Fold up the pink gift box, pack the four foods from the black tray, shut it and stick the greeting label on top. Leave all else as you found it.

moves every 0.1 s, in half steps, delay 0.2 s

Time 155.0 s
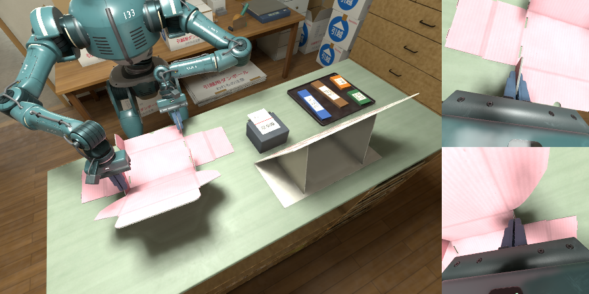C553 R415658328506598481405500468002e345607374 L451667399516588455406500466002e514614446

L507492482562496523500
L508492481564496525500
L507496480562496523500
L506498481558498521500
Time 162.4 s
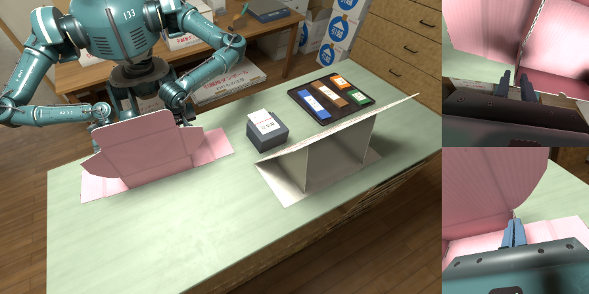C553 R410657342530548418406501467002e319620381 L456653388496599511406500465022e509604436

R499508498496500495500 L581512505
R499508498498500494500 L594524505
R499506498497502492500 L595524507e531496549
R497506500 L593524508
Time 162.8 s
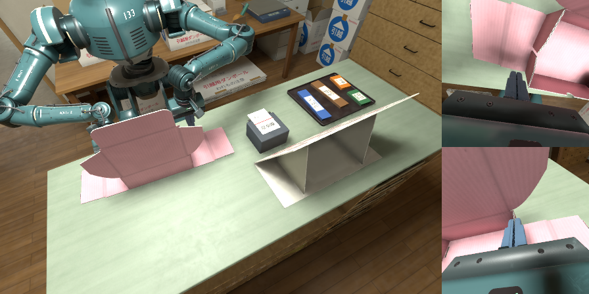C553 R409657342530549418406503467002e318620382 L470654388497600506406500465000e516603446

R497506500495500494500 L593524508
R499508498497500492500 L592524506
R499508498 L589526506
R499508498498502494500 L578532504
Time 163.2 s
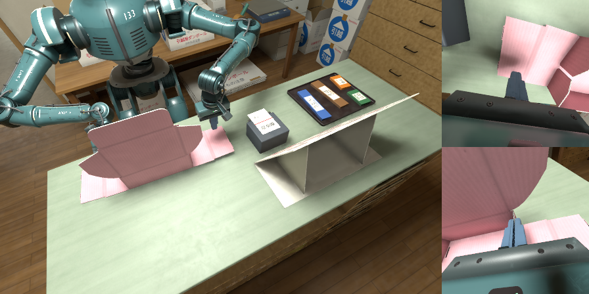C553 R409657342532548418406506467002e317621382 L493660390497600507406500465000e522603456

R497508500 L560542503
L531552502499500498500
R500508500495500496500 L500548497
L474526489
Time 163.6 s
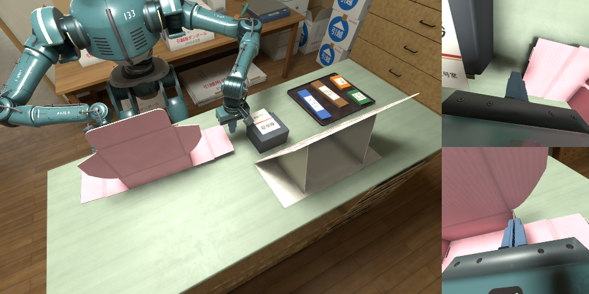C553 R409657342532548419406507467002e317621382 L504668391497600507406500465000e523606460

L468500487500500500514
R499508498 L478480491500500500511e497488490
L489464496498500504522
R504506502495500496500 L482448493495500514500
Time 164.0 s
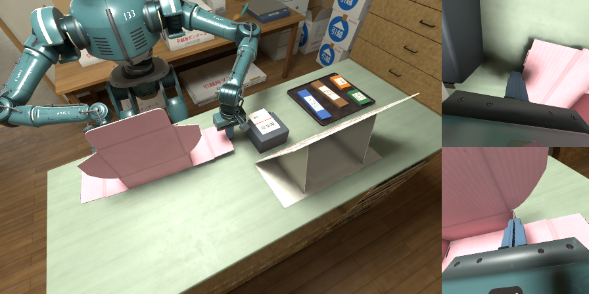C553 R408657341532549418406506467002e316620382 L500669389498600507406500465010e522606457

R506506501494500499500 L478440491493500520523
R506506501 L472438489491500522500
R506506501493500498500 L464442485491500522516
R507506502494500499500 L457446482492500523500
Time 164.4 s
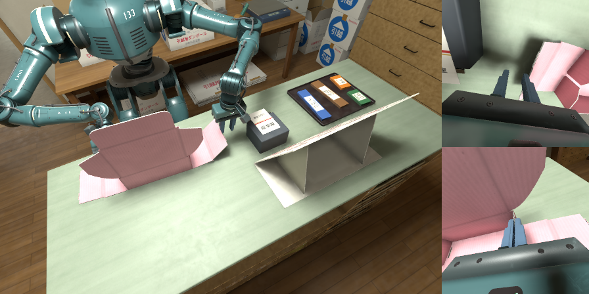C553 R408657342530549418405504468002e318620382 L496658388486599502407488465033e523603459

R507508502494498499500 L454454482492500523513
R508508504493498500500 L450464480490500523500
L446474478491500522513
L439482475493500520500e494500485
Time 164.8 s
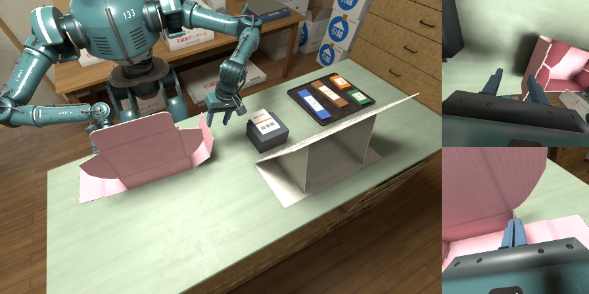C553 R409657342529548417405501468002e319620382 L484647383468594495411468467059e523602459

L431492471493500518509
L419502468495500516500
L418514467495500516500
L436526475496500511500
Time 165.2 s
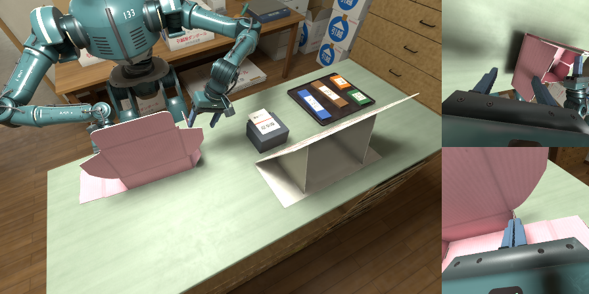C553 R409657342529548417405501468002e319620382 L470645378456590491416456469072e520604453

L455534484498500507495
L466540491502502506500
L474542495507502502488
L481540502510504497500
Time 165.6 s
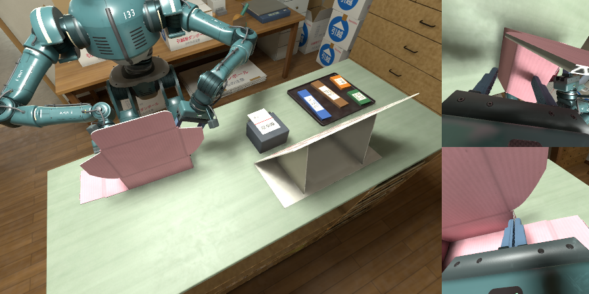C553 R409657342529548418405501467002e319620382 L458652374449586491419449470063e517609449

L488538507517506490491
L492536509523506478500
L492532509526506468496
L496532511526506465500e461478444
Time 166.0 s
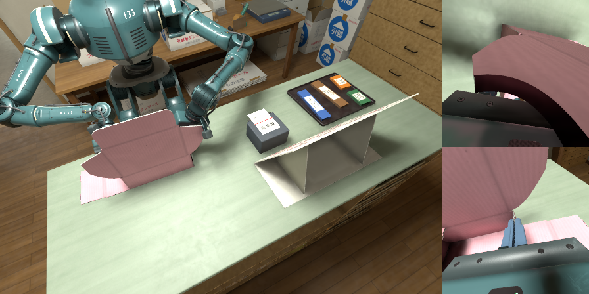C553 R410657342530548418406501467002e319620382 L455660375459591504413462467048e512611442

L498536511526504465490
L504542512526502465500
L506540515527502472495
L510530520526502485500
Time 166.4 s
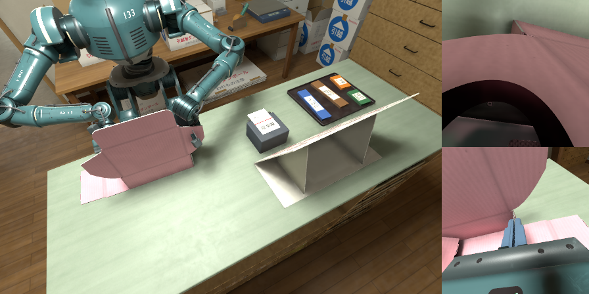C553 R410657342530548418406501467002e319620382 L455667377483596523407492465035e503608431

L508518524522502496465
L509508516
L516506511506500498500
hold
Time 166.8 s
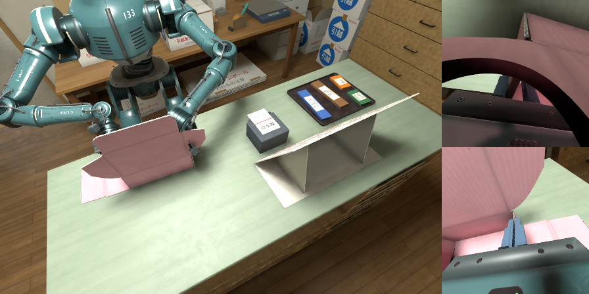C553 R410657343530549418406502466002e319620381 L455669380486593533406498465024e499609428

hold
L501510502
hold
hold
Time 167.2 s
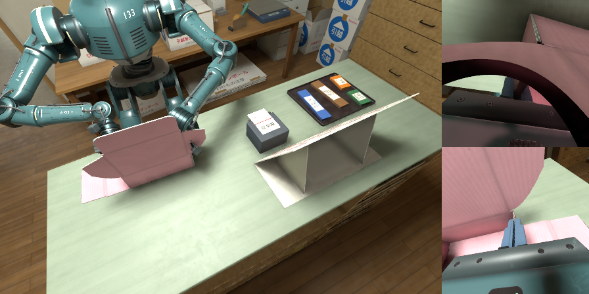C553 R410657343530549418406502466002e319620381 L457669381487593535406500466009e499608428

L501516502501500502509
L501524502
L501528502
L501526502
L501522502
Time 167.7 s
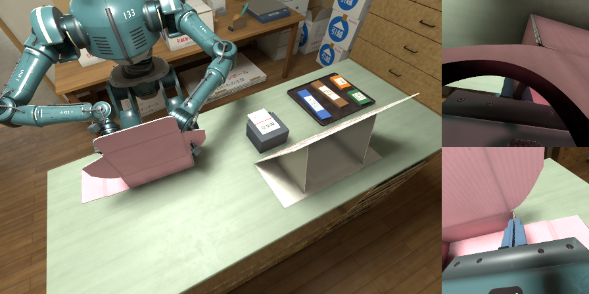C553 R410657343530549418406502467002e319620381 L457671381487593535406500466009e499609428

L501518502
L501518502
hold
hold
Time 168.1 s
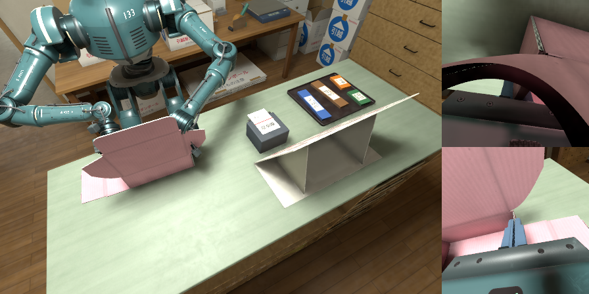C553 R410657343530549418406502467002e319620381 L457672381488593534406500466009e499610428

R500502497500500500500
hold
hold
hold
R500502497500500500500
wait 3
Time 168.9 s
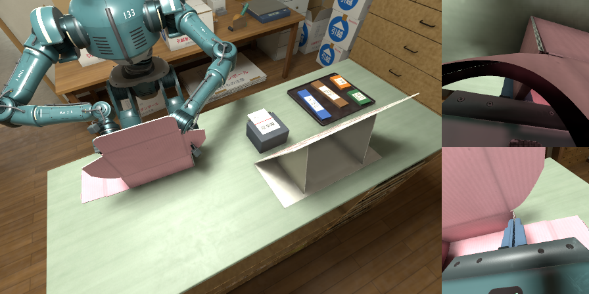C553 R410657342530550418406501466002e319620381 L457672381488593534406500466009e499610428

R502502499500500500520 L501516502504498502490
hold
hold
hold
hold
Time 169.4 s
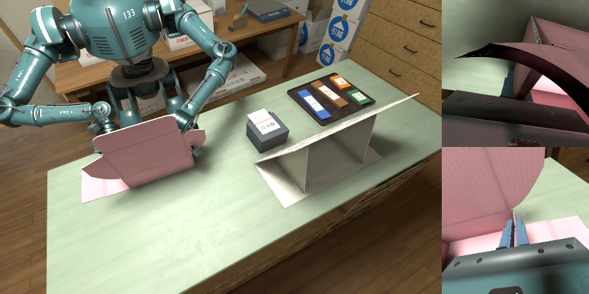C553 R410657342530550418406501466020e319620381 L457672381488593534406500466009e499610428

R497496502514502505500 L501512502
R491486512539502516500e505494496 L501504502501500502500
R490478523562500526500e514484489 L501500502
R490472533573498528500 L501500502500500500500
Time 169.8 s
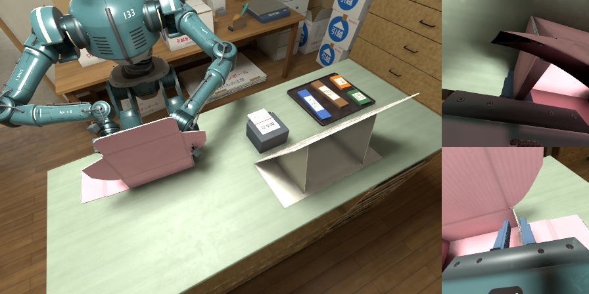C553 R409656343527557422405501467022e320619381 L457672381488593534406500466009e499610428

R475472526565498524478
R438496504541498514500 L502500499500498503500
R406520481520500507500 L502500499498498504500
R395528473514500505500 L500500500499500506500
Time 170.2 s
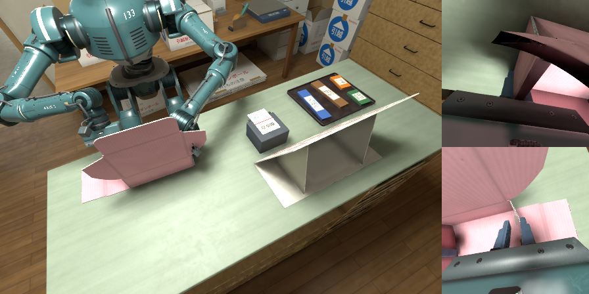C553 R402651348514591460406500466008e320612378 L457672381487593534406499465009e500610429

R397528472511500504500 L500500500499500506500
R397528472511500504500 L500500500496500505500
R400530473511500504500 L500500500496500505500
R404534475510500503500 L500500500499500506500
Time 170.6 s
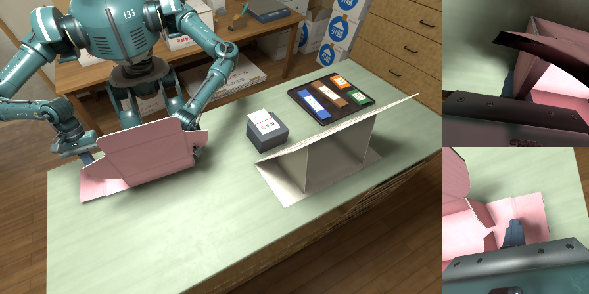C553 R381657343511594468406500466000e303611386 L458672381484593533406496465009e501610430

R420544480510500503500 L500500500499500506500
R459556488
R496554498
R523530508
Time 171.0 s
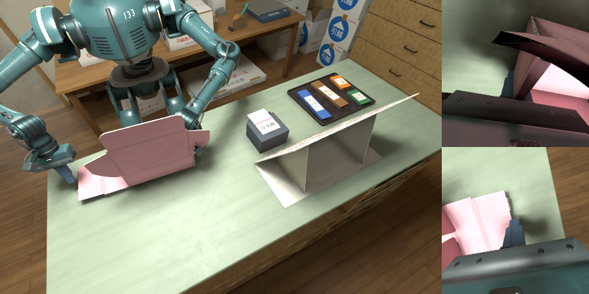C553 R362667338509596475406500466000e294611392 L458672381481593532407493465009e502611431

R531502512498502501514
R522482509500500500511
R518466507501498494519
R519450508505498486500 L489500496500500503500
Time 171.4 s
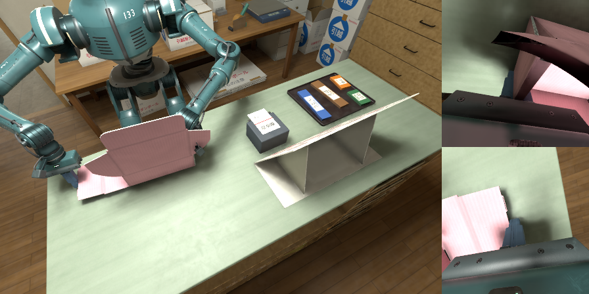C553 R366669339508596474406499467010e297612391 L459672381483593532406495465009e502610431

R526440511507500480517 L489500496500500503500
R530440513509500478500 L490500497500500503500
R536442515509500478514 L492500499500500500500
R542446516508500477500 L494500499502500499500
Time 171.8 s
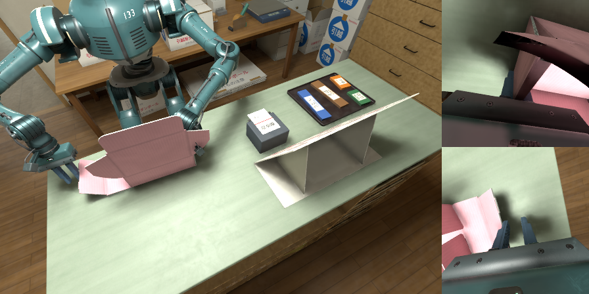C553 R370657340520596478407512467033e295609391 L458672381485593533406497465009e501610430

R548454517508500477513 L496500498502500499500
R552464519509500478500 L499500498500500497500
R556472521509498478514e514500489 L499500498500500497500
R561482522507500480500e516502488
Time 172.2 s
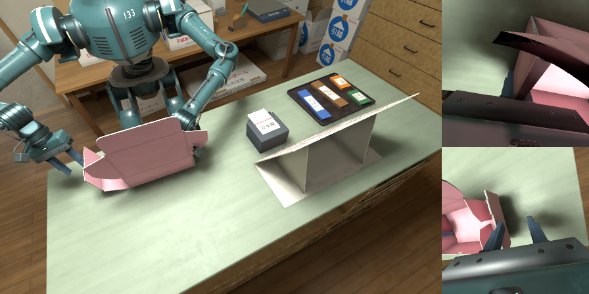C553 R380647344536592484410530468054e296609390 L457672381486593533406499465009e500610429

R571490525507500482509
R583502531505500484500 L500500500500502500500
R583512531505500484500
R565526524503500488500
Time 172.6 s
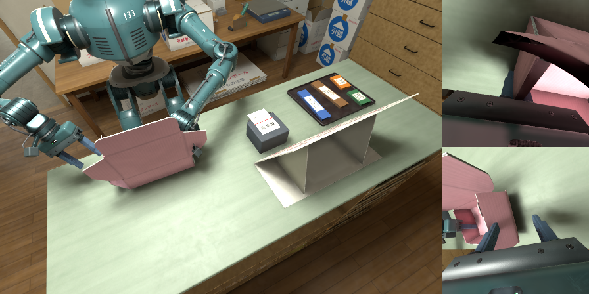C553 R393644349547587489415542469072e302611387 L457672381487593534407500464009e500610429

R546534515502500493496
R533540510500500497500
R525542506497502500492
R518538504495502504500
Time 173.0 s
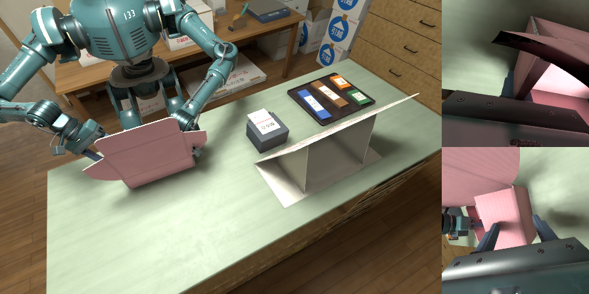C553 R407651354554583491419550470068e308616385 L457672381487593534406500465009e499610429

R510536500492502513491
R506532498488502524500
R505532496484502535495
R505532496483502538500
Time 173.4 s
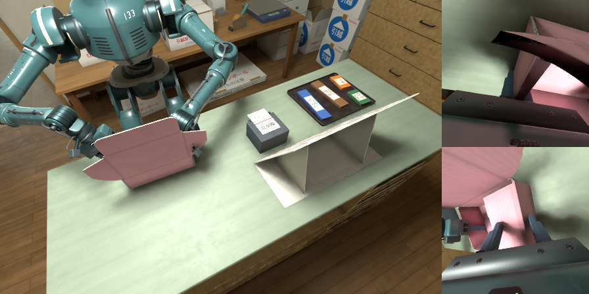C553 R410658354547587485414540469051e313618383 L457672381487593534406500465009e500610429

R502540496483500538490
R496546495485500536500
R495546496487500530495
R490534493489500518500
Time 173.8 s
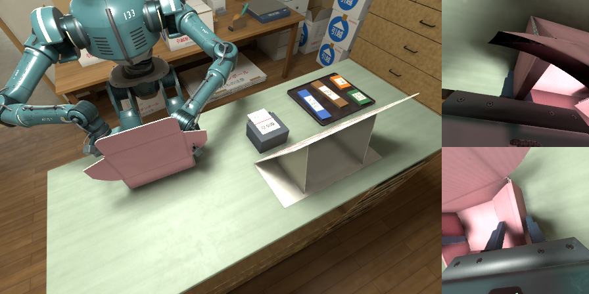C553 R410665353520594473406510466038e325617379 L458672381488593534406500465009e499610429

R487520492492500509465
R487508492
R491502494
hold
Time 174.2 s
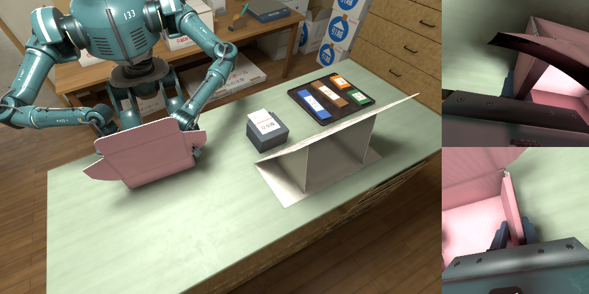C553 R408669352513594467406501466023e326618378 L457672381487593534406500465009e499610429

hold
hold
hold
R502512499500504503497
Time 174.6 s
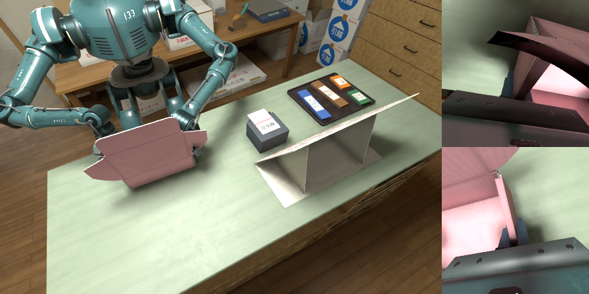C553 R407669351513593467406500465009e325618379 L458672381487593534406500465009e500610429

R502518499
R502526499
R500532500500504500509
R500534500
R501524502501502502500 L497500500
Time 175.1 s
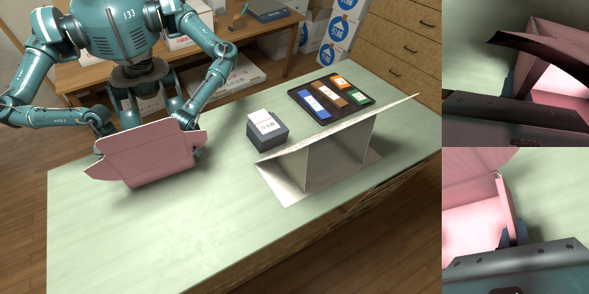C553 R407670351513593467406501465010e325619379 L458672381487593534406500465009e500610429

R500520500500502503509
hold
R502516499
hold
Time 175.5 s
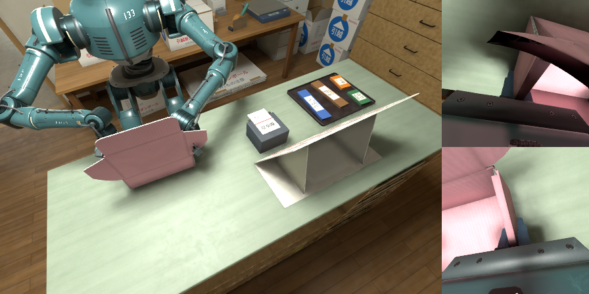C553 R407672351512594467406500466010e326619379 L458672381487593533406500465009e500610429

R502514499498502501505 L497500500500502500505
R502508499497502500500 L500500500500500500500
R503500498 L500498500
R503488498 L503488500
R502476499497500500500 L501476502
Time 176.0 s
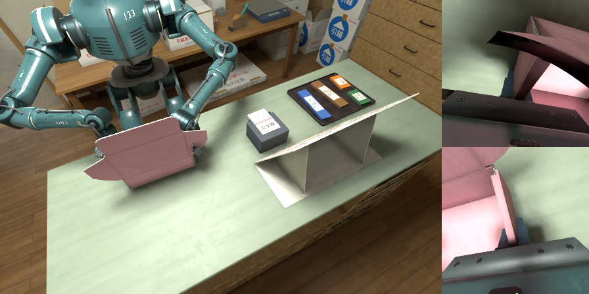C553 R407672351512594468406501466010e326619379 L458672381487593533406500465009e500610429

R500470500 L498470501
R502472499 L500472500501500502500
R502482499 L500484500
hold
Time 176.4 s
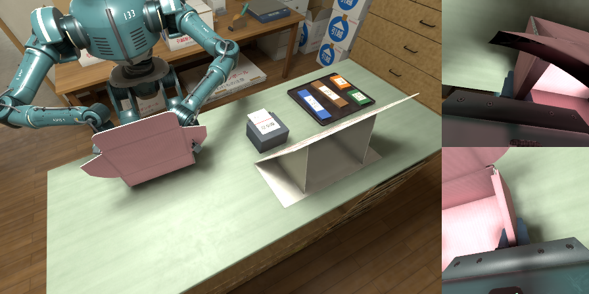C553 R407666351513594467406501465010e326617378 L458666381487594533407500464009e501608429

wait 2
L500500500 B500501499
B499504496
B497509492
B496514489
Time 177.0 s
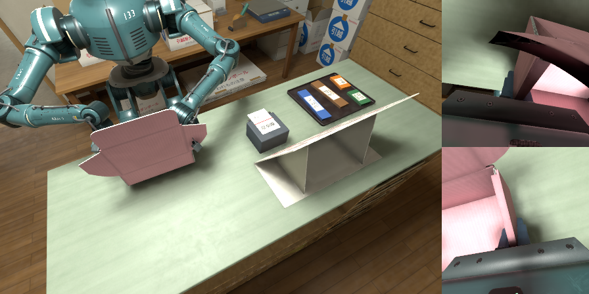C553 R407665352512594467406501466010e326616379 L458666381487594533406500465009e501608429

B495518485
B494522481
B493526478
B492529475
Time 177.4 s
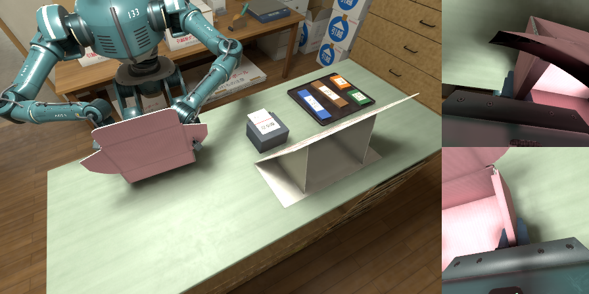C553 R408666356511594467405501470010e328616386 L460666383489594534405500469009e505608429

B491532473
B490534471
B490536469
B490537468
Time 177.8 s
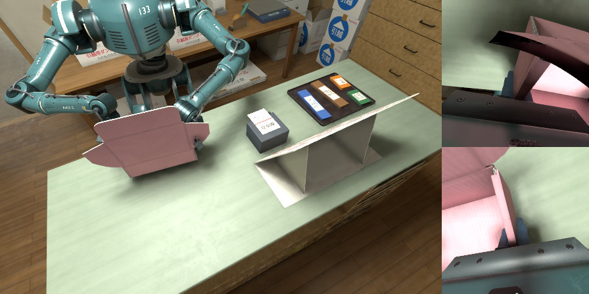C553 R409665362509594466403501477010e332616400 L463666385491594534403500476009e513608428

B490537468
B490537468
B491536469
B491535470
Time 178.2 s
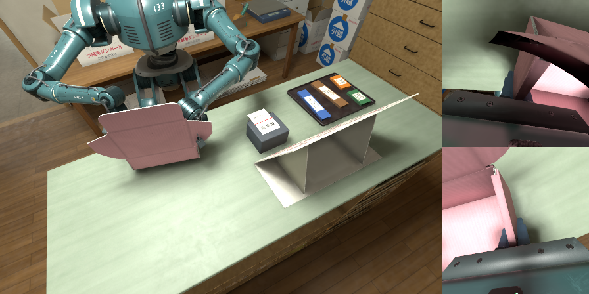C553 R412665370505594465401501487010e339616416 L468666388495594535401500486009e521608426

B491533472
B492530474
B492528476
B493524479
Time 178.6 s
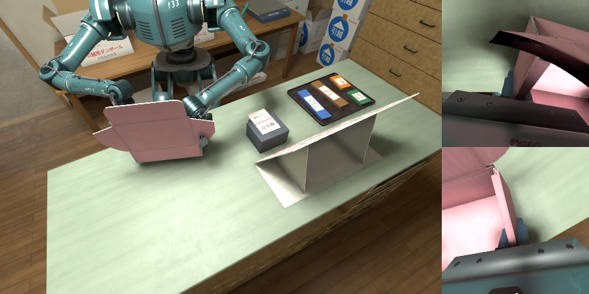C553 R415665377502594465400501496010e346616429 L472666390498594535400500495009e529608423

B494520482
B496516486
B497512489
B498508493
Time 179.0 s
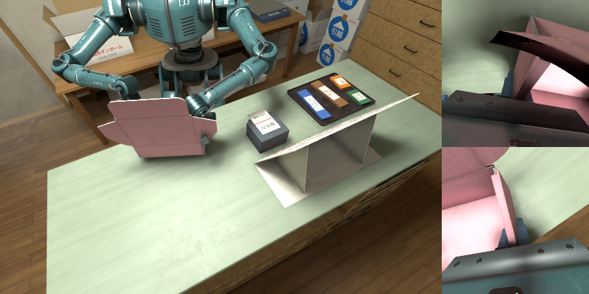C553 R418665383500594465400501502010e351616437 L476666391500594535400500501009e533608421

hold
hold
hold
R497506482500500500490 L497506482500500500490
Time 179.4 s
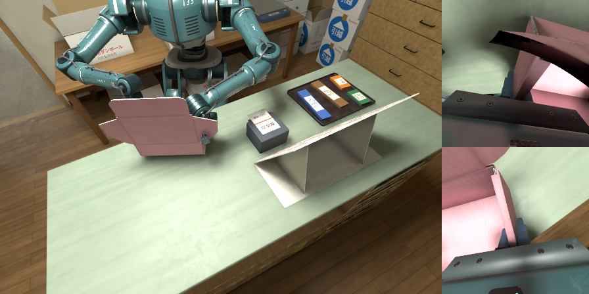C553 R418665383499594465400500503010e353616439 L476666392501594535400500503009e534608420

R496512465 L496512465
R495518464 L495518464
R495520474 L495520474
R498520487 L498522487
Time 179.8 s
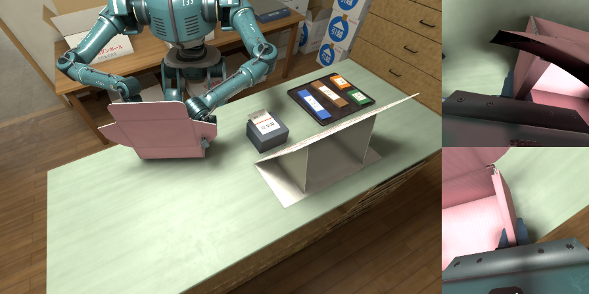C553 R417667379500594465400501503009e354617438 L476668387501593536400500503009e529608419

R499520496498502501517 L499520496500500500517
R502512499 L500512500
R500504500
hold
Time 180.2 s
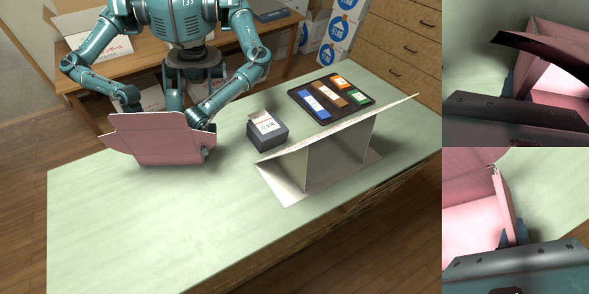C553 R417671376499594465400500503020e355618438 L475672384501593536400500503018e527610419

R498496501 L502496499496500501500
R498460504 L501458492480500500500
R498418507 L502412486464500499500
R492400509500502500500 L508392487456500501500e560436510
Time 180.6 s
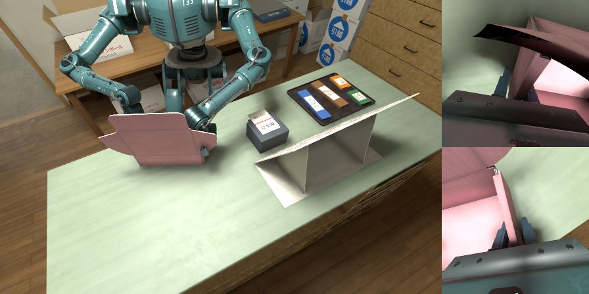C553 R417668376499594465400500503026e355617437 L475668383501596529400500503026e530608419

R483406508502508499500 L520402490456500501500
R465434504505528494500 L555438507473498500500
R451460501510550490500 L586474525493498500504
R440474500513560490500 L600494537500494500500
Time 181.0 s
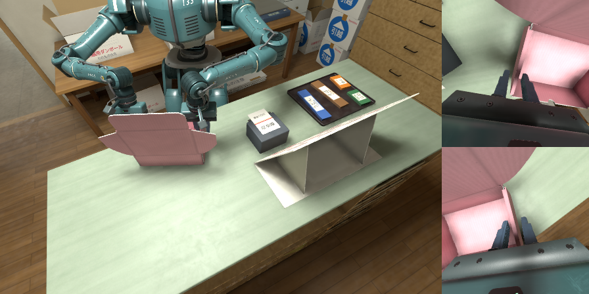C553 R413649378498594466401503513026e352609437 L481648382500600500400500502026e545597423

R437478499511560492500 L601502545502488499508
R436478498510562490500 L600504550502486499500
R439476495512562489500 L598504551502486499503e576494575
R448476494514560492500 L598504551502486499500e570492580
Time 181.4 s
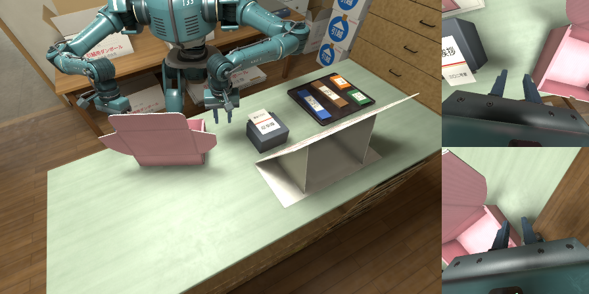C553 R401644378493597476414507551026e348607439 L500648390500600499400500496034e564597437

R458478491517560492500e506484491 L598504551503486500504e563492588
R468478491517560492500e508464487 L597504550501488502500
R473474488517560492500e511452484 L597502550500488500504
R479474486518558494500e517450482 L598502551502486499500
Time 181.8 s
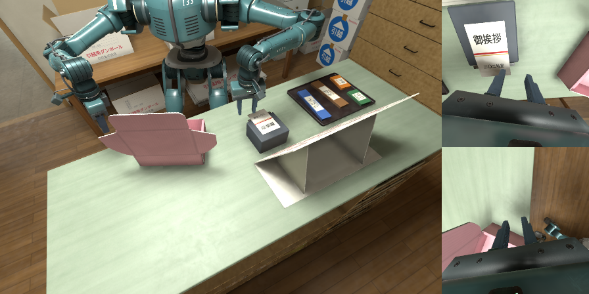C553 R390639376493599490448504585026e349602438 L522649401500600500401500486041e579595456

R484476482518556494504e524458479 L597504550502486499504
R492476469514548495500 L597504550502486499500
R500480457509536496500 L597502550500486500504
R517486445505518496500 L597502550500486500500
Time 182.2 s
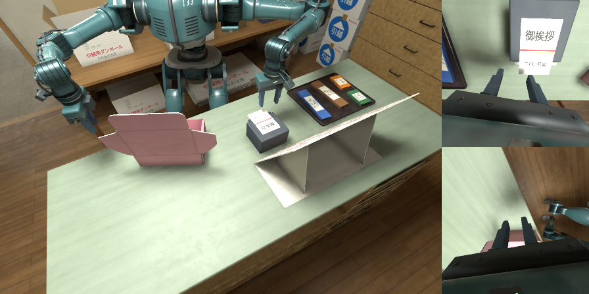C553 R386633371498600507493493599030e354594433 L547649413500600500403500474049e586594478

R527490440 L596504548500486500504
R528494444 L583504541500488500500
R524496452 L568502534502490499500
R522496456 L561500532502492499503
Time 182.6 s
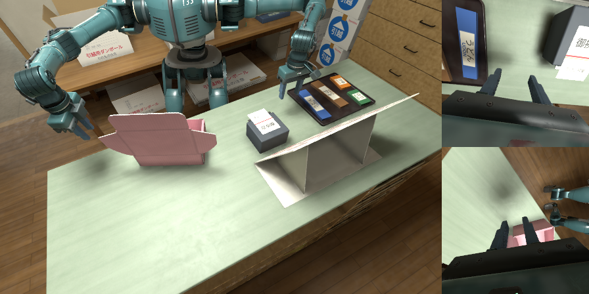C553 R390630360501599510501490599030e371589425 L567650423499600500406499465057e588591496

R514498472498500501500 L573504538500490500500e494500549
R507498490 L588508544499488498500
L589512546499490498500
L584516545
